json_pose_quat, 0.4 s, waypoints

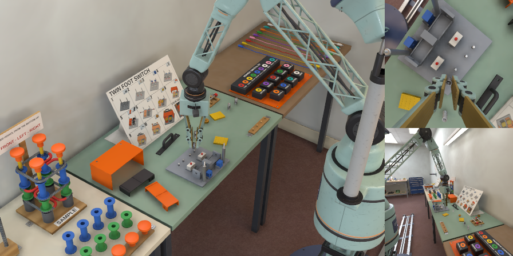R 679 154 68, 1 -1 -100, 87 49 0, 14. Base. Camera -326 1623 1443, 46 -66 -59, -82 -57 1
{"arm": {"position": [0.679, 0.154, 0.068], "rotation": [0.004, 0.503, 0.864, -0.001], "gripper": 0.014}, "base": [0.000, 0.000, 0.000]}

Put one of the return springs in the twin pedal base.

{"arm": {"position": [0.679, 0.154, 0.055], "rotation": [0.005, 0.503, 0.864, 0.000], "gripper": 0.012}}
